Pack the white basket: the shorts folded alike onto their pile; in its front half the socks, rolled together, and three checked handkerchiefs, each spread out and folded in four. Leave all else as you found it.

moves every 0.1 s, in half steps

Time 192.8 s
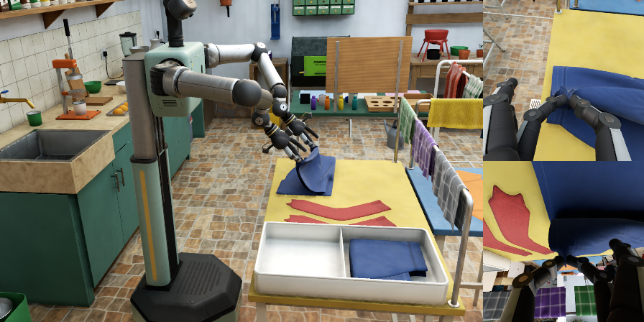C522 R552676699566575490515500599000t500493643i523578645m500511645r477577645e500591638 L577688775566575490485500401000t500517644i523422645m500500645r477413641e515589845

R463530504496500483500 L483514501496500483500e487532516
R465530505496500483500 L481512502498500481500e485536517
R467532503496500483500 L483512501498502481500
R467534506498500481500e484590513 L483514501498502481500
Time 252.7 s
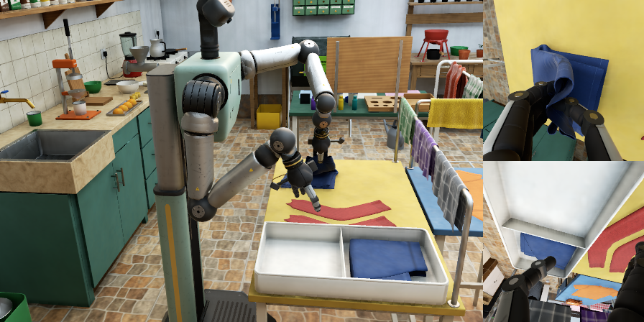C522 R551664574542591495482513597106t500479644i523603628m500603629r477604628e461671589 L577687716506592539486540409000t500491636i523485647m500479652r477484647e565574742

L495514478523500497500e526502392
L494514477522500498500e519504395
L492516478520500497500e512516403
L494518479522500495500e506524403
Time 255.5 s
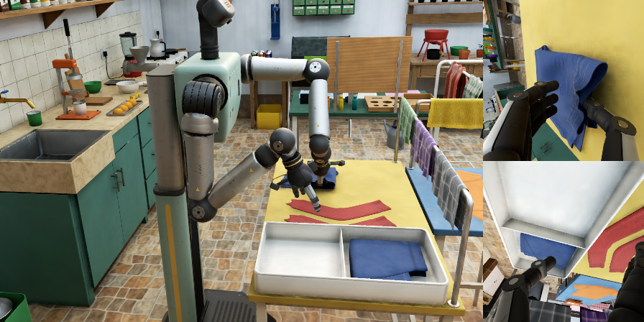C522 R551664574542591496482513597106t500479644i523603628m500603629r477604628e461671589 L576697705511569571489572431038t500540645i523484647m500484647r477484647e566584690

Lt500503500
hold
hold
L498500504
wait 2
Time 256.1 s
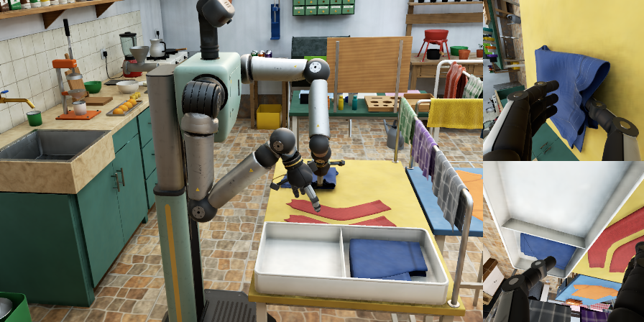C522 R551664574542591496482513597106t500479644i523603628m500603629r477604628e461671589 L576697706511569571489572431041t500542645i523484647m500484647r477484647e567584690

hold
L495498484494500499500
L491498463488498502500
L493496459487498503500
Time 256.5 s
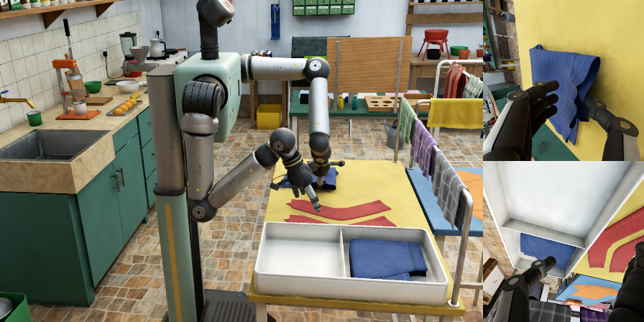C522 R551664574542591496482513597106t500479644i523603628m500603629r477604628e461671589 L575697700510573567489568427041t500542645i523484647m500484647r477484647e566583690

L494496464487500503500
L493498472487500500500
L494498477486500501500
L496494485484500503500
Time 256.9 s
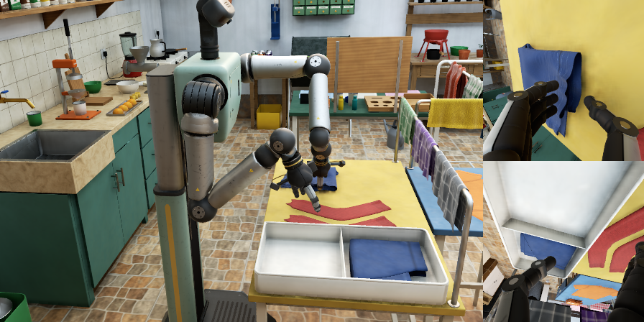C522 R551664574542591496482513597106t500479644i523603628m500603629r477604628e461671589 L574696694509580559488560421041t500542645i523484647m500484647r477484647e567580692

L495490491481500502500
L495482497477500503500
L494470499475500504500
L494460502475500504500
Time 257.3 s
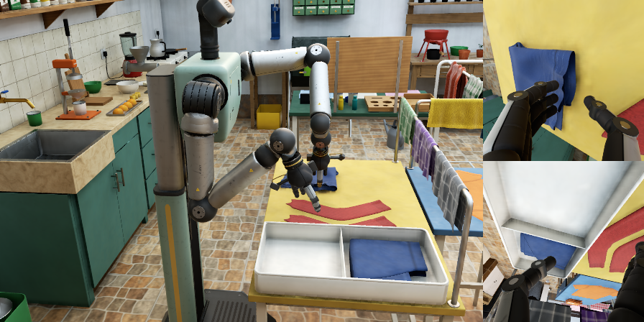C522 R551664574542591496482513597106t500479644i523603628m500603629r477604628e461671589 L573692692507589545487546412041t500542645i523484647m500484647r477484647e569572704

L494458502477500503500
L497472503486500501500
hold
hold
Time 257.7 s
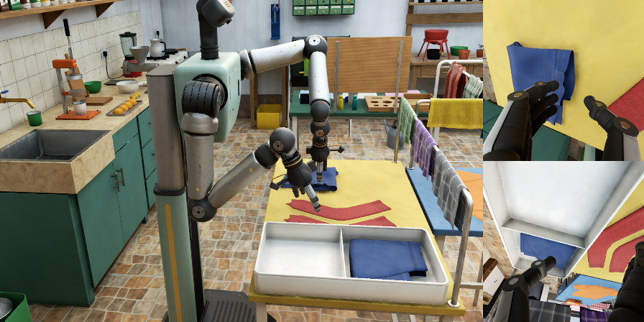C522 R551664574542591496482513597106t500479644i523603628m500603629r477604628e461671589 L573687692506593537486537408041t500542645i523484647m500484647r477484647e568566715

hold
L495496517496498501500t500489500i500487500m500486500r500487500e500504536
L493494533490498503500t500493500i500483500m500483500r500483500e498508571
L494494541487500503500t500497500i500481500m500481500r500482500e494514592
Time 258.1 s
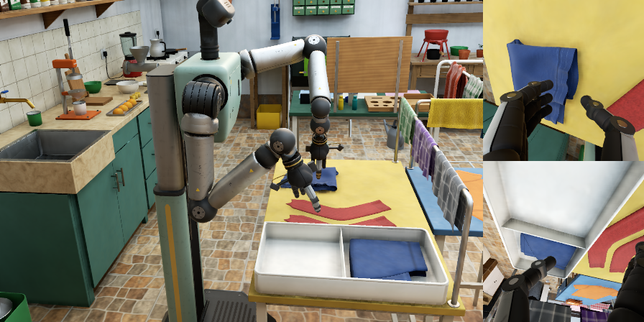C522 R551665574542591496482513597106t500479644i523603628m500603629r477604628e461671589 L572687695505594534487534407045t500537645i523475647m500475647r477475647e568566722

L497496541487500503500t500505500i500485500m500485500r500485500e490518590
L496498537488500502500t500509500i500487500m500487500r500487500e486510575
L496496534488500502500t500509500m500491500e482504571
L497496531488500502500t500506500m500494500e479510573
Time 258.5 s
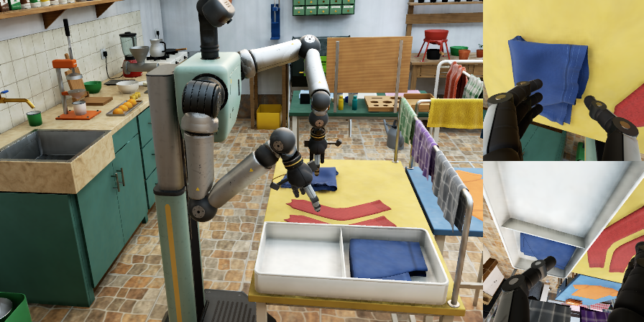C522 R551664574542591496482513597106t500479644i523603628m500603629r477604628e461671589 L572686704503597523486524404069t500544645i523458647m500458647r477458647e565569741

L497498531488500502500i500497499r500497499e474520580
L496500534487500503500e471520572
L498502532487500503500e466520576
L498510532484500503500e460532578
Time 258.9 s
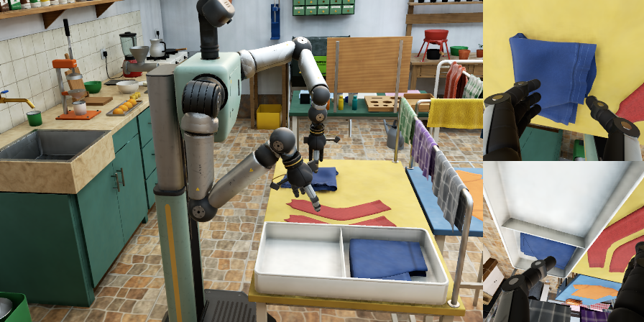C522 R551664574542591496482513597106t500479644i523603628m500603629r477604628e461671589 L572687711501599514485514402072t500545645i523456646m500456647r477456646e558573758

L496518534484500503500e456540576
L498522530484500503500e456544566
L498526522484500503500
L497526512490500500500
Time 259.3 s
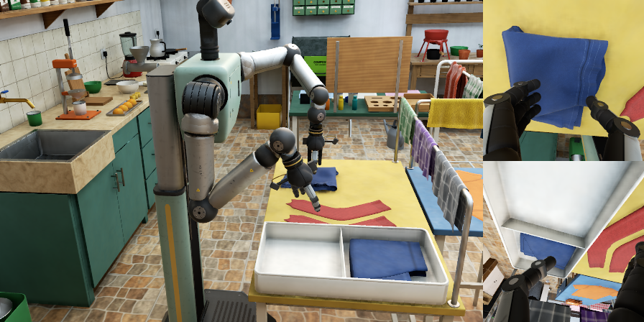C522 R551664574542591495482513597106t500479644i523603628m500603629r477604628e462672589 L572692717499600502485501401072t500545645i523456646m500456647r477456646e548581773

L497524500494500499500
L498526491e505522496
Re502498499 L497526487e508532491
L495528481
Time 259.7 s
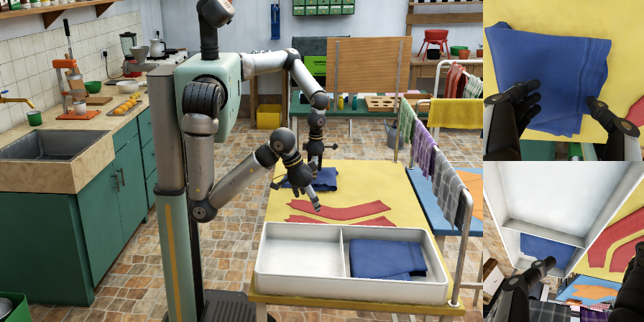C522 R551664574542591496482513597106t500479644i523603628m500603629r477604628e462672589 L571698715499600500485500401072t500546645i523456646m500456647r477456646e548586773

L492528478
L495518484
hold
hold
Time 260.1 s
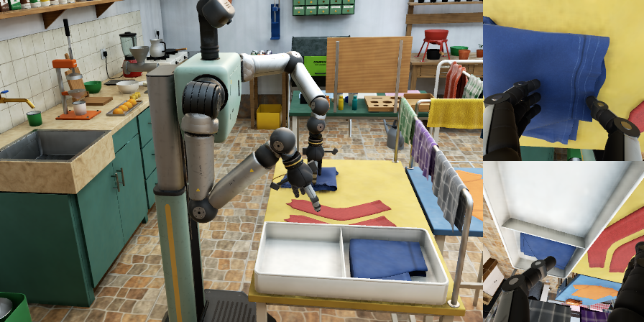C522 R551664574542591496482513597106t500479644i523603628m500603629r477604628e462672589 L571702712499600500485500401072t500545645i523456646m500456647r477456646e551589770

hold
hold
hold
L499498498
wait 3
L499502498
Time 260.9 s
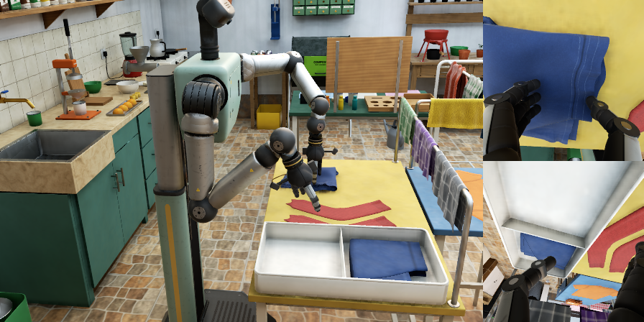C522 R551664574542591495482513597106t500479644i523603628m500603629r477604628e462672589 L571702712499600500485500401072t500545645i523456646m500456647r477456646e550589770

L499506498
L497508500
L497508500
L499506498
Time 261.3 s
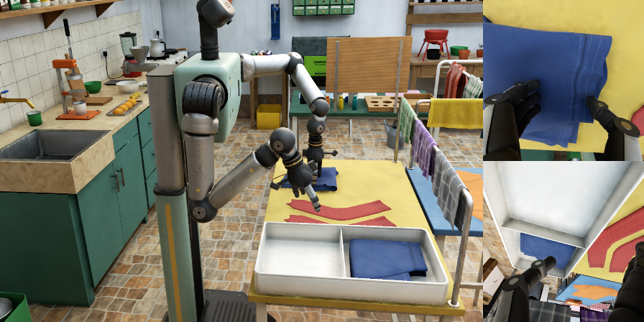C522 R551664574542591495482513597106t500479644i523603628m500603629r477604628e462672589 L571704712499600500485500401072t500545645i523456646m500456647r477456646e551590770

L499506498
L499506498502500499500
L497506500
L496508498
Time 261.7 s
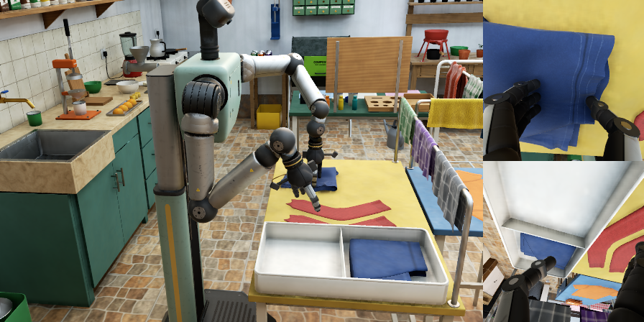C522 R551664574542591496482513597106t500479644i523603628m500603629r477604628e462672589 L571705712500600501485501401072t500545645i523456646m500456647r477456646e551591769

L497508497
L499508498
L497498500
Lm500501500
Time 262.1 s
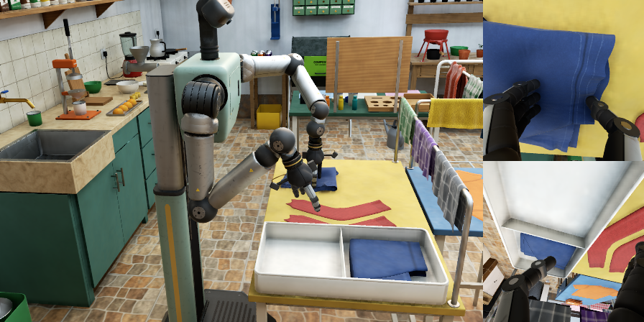C522 R551664574542591496482513597106t500479644i523603628m500603629r477604628e462672589 L571706712500600501485501401073t500545645i523455646m500455647r477455646e552591768

Lt500501500i500501501r500500501
hold
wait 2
L498500501i500501500
L500500510m500501500
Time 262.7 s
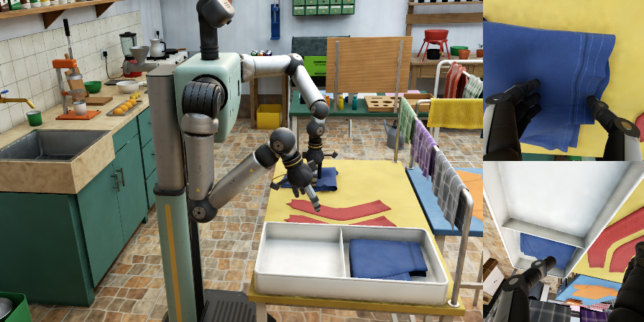C522 R551664574542591496482513597106t500479644i523603628m500603629r477604628e462672589 L571706712500600501485501401073t500546645i523456647m500455647r477456647e552591769

L502500519
L502502524r500500499
L502502524
L500500523
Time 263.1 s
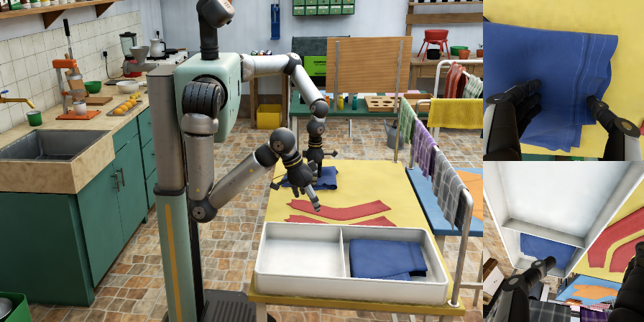C522 R551664574542591496482513597106t500479644i523603628m500603629r477604628e462672589 L572706716500600501485501401072t500546645i523457647m500457646r477457647e549591771

L502502524i500499500r500499500
L502502524m500498500
L502500524i500498499
L502502524r500498500
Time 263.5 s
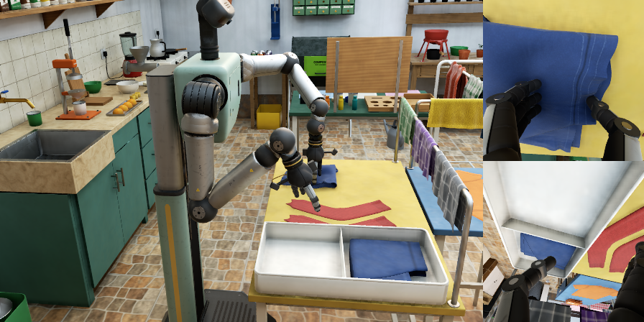C522 R551664574542591496482513597106t500479644i523603628m500603629r477604628e462672589 L572706721500600501485501401072t500546645i523457647m500457646r477456646e546591775

L502502524m500497501
L500502526497500500500t500499500i500498500
L500502526
L503502526i500498501
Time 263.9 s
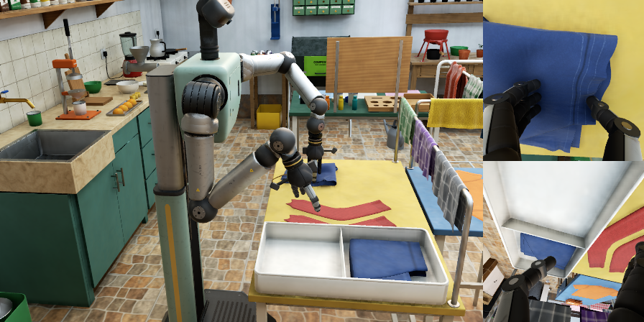C522 R551664574542591496482513597106t500479644i523603628m500603629r477604628e462672589 L573706726500600500485500401072t500546645i523456646m500457647r477456646e543590778

L503502526500500500500m500497500
L502502524r500499501
L502502524
L502502524m500497500
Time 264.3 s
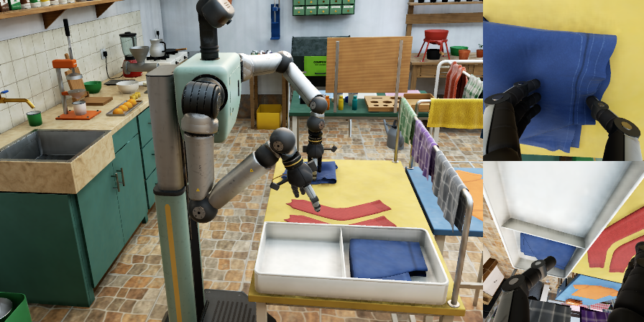C522 R551664574542591496482513597106t500479644i523603628m500603629r477604628e462672589 L574706731500600500485500401073t500546645i523455647m500456647r477455647e541590780

L502502524
L502502524
L502502524
L502502524
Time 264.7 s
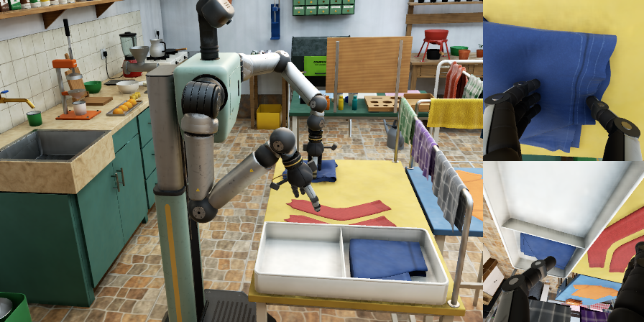C522 R551664574542591496482513597106t500479644i523603628m500603629r477604628e462672589 L575706736500600500485500401073t500546645i523455647m500456646r477455647e538590783

L500502526r500499500
L501502527
L501502527
L502502524
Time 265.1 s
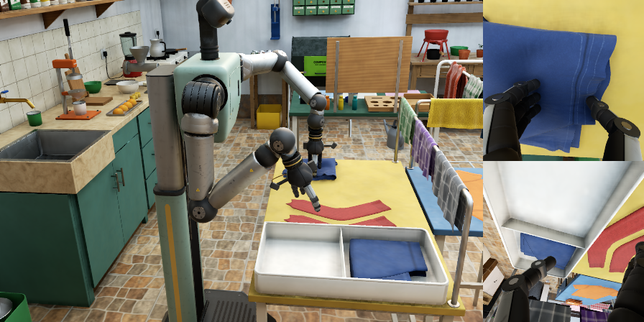C522 R551664574542591496482513597106t500479644i523603628m500603629r477604628e462672589 L575706740500600500485500401073t500546645i523455647m500456646r477455647e535590785

L502502524
L502502524
L500502523r500500499
L498502514i500499500
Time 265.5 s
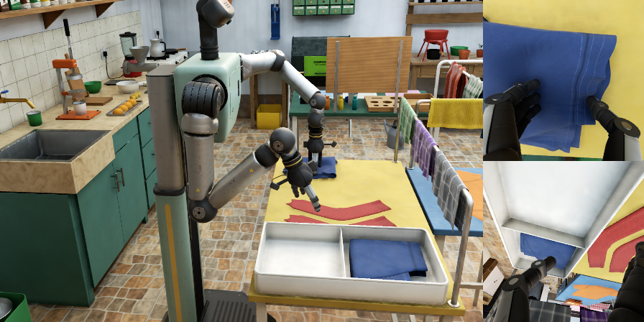C522 R551664574542591496482513597106t500479644i523603628m500603629r477604628e462672589 L576706746500600500485500401073t500546645i523455647m500456646r477456647e533589786

Li500499500
Li500500499m500497501
Li500500499
L495502504i500499500
L497502512i500500501
L501502520m500497500r500499501
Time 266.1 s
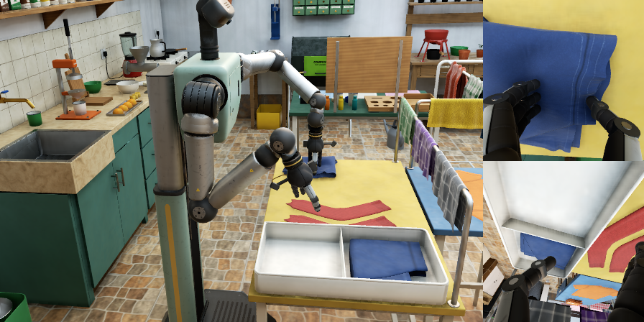C522 R551664574542591496482513597106t500479644i523603628m500603629r477604628e462672589 L577706747500600500485500401073t500546645i523455646m500456647r477456646e532589787

L502502524
L502502524
L499502524
L499502524
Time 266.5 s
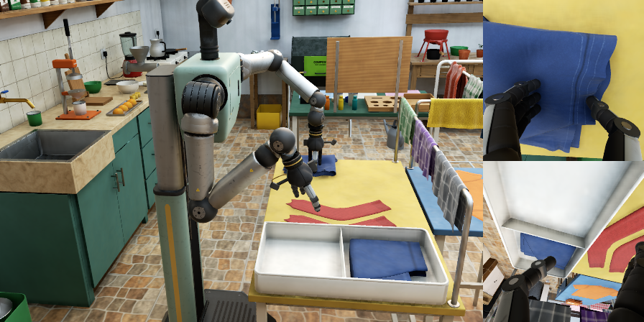C522 R551664574542591496482513597106t500479644i523603628m500603629r477604628e462672589 L577706752500600500485500401073t500546645i523456647m500456647r477455647e530589788

L500502526
L502502524498500501500
L500502523
L500502523m500497500
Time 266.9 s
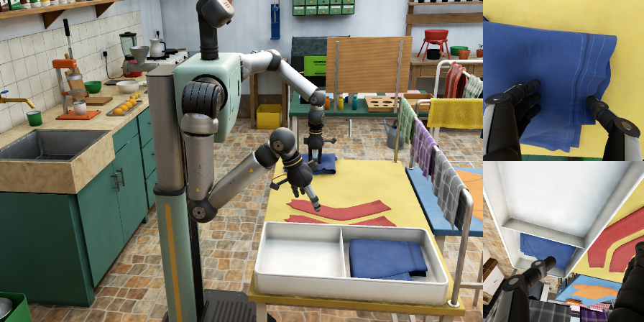C522 R551664574542591496482513597106t500479644i523603628m500603629r477604628e462672589 L578706757500600500485500401073t500546645i523456647m500456647r477456647e528589789

L502502524
L502502524i500499500
L499502524
L499502524
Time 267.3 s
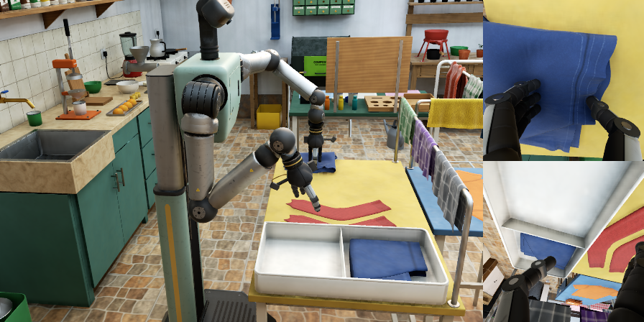C522 R551664574542591496482513597106t500479644i523603628m500603629r477604628e462672589 L579706761500600500485500401073t500546645i523456647m500456647r477456647e527589790

L502502524
L502502524
L500502523m500497500r500500499
L499502521
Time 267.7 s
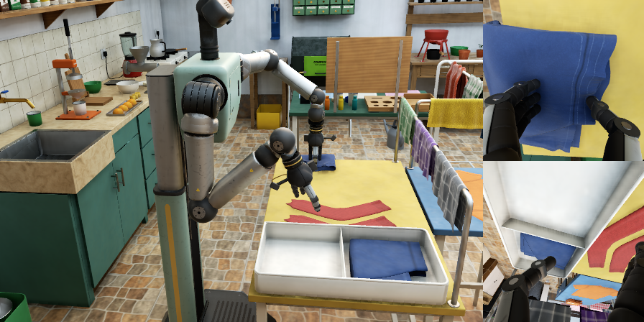C522 R551664574542591496482513597106t500479644i523603628m500603629r477604628e462672589 L580706766500600500485500401073t500546645i523455647m500456647r477456647e525589791

L498502514
hold
Lr500500501
hold
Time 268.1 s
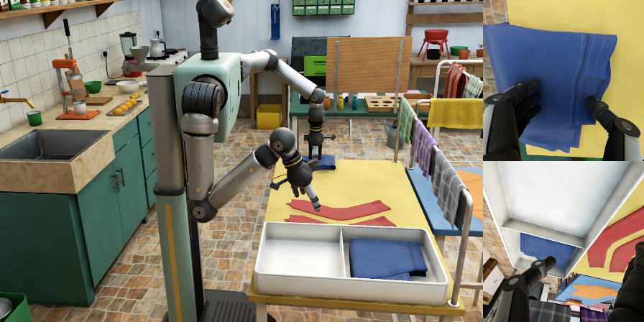C522 R551664574542591495482513597106t500479644i523603628m500603629r477604628e462672589 L580706768500600500485500401073t500546645i523455647m500456647r477455646e525589791

L499498498500500500500
L497486500498500501500
L497472503496502501500
L497462500
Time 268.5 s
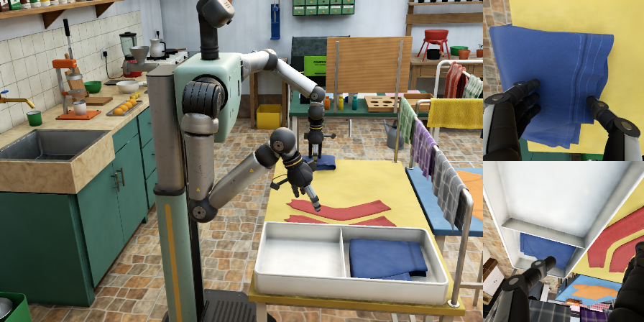C522 R551664574542591495482513597106t500479644i523603628m500603629r477604628e462672589 L580703768500600499484499401075t500546645i523455647m500454647r477455647e524589792

L496454498496500501500m500501500
L497454497i500501500m500502500
L499456498497500500500
L502456499496500501500m500502500
